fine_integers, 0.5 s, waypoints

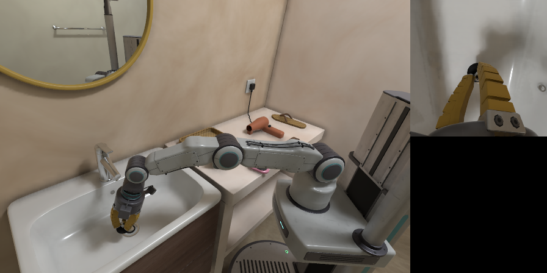R 715 108 798, 27 4 -96, 86 -45 23, 17. Camera 465 612 1446, -1 -87 -49, -100 -3 7
71504,10826,79760,25597,15802,3937,1712

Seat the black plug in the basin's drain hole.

71738,10870,79028,25594,15818,3894,422
